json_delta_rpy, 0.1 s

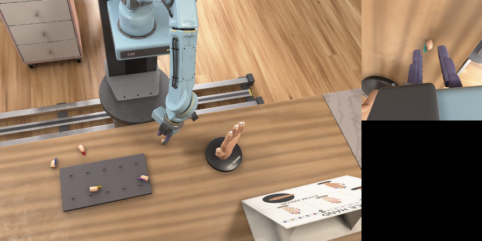R 631 4 59, 14 -23 -96, -86 -50 -1, 24. Base. Camera 1141 -174 1129, -46 20 -87, 23 97 10

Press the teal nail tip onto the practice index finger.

{}
